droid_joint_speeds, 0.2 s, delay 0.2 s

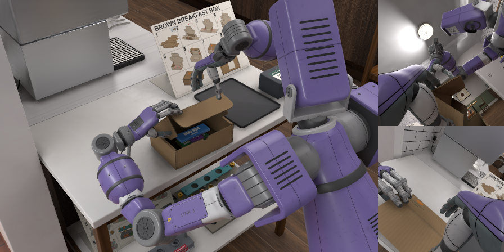R joints 129 21 -67 105 74 -100 70, 492 22 1084, -11 5 -99, 98 18 -10, 83, tips 15 -2 125, 21 96 126, 4 96 126, -13 96 122. L joints 68 38 -14 80 144 -86 -77, 498 152 1016, -2 -91 -41, 12 40 -91, 67, tips 16 -7 125, 21 -90 125, 4 -89 126, -13 -83 121. Torso joints 352. Base. Camera -370 709 1783, 65 -46 -60, -59 -81 -2

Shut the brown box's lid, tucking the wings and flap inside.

[0.13, -0.41, -0.46, -0.42, 0.20, 0.25, 0.18, 0.14, 0.000, 0.000, 0.000, 0.000, 0.000, 0.000, 0.000, 0.000, 0.000, 0.000, 0.000, 0.000, 0.00, 0.00, 0.00, 0.00, 0.00, 0.00, 0.00, 0.30, -0.001, 0.007, 0.000, 0.000, 0.000, 0.000, -0.001, -0.005, 0.000, 0.000, -0.006, 0.000, 0.000, 0.000, 0.000, 0.00]
